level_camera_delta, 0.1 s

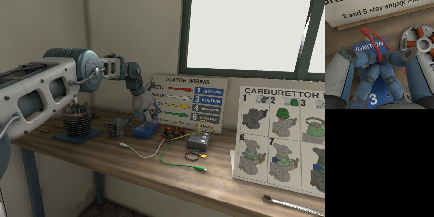R -50 247 764, 31 86 40, 22 34 -91, 10, tips 0 -19 157, 18 0 156, 0 10 154, -10 0 154. Base. Camera 316, 1 25 97, 100 -4 0

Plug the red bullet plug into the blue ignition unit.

R500503500500500500490t500510496i488500494m500493496r507500496 B500500500
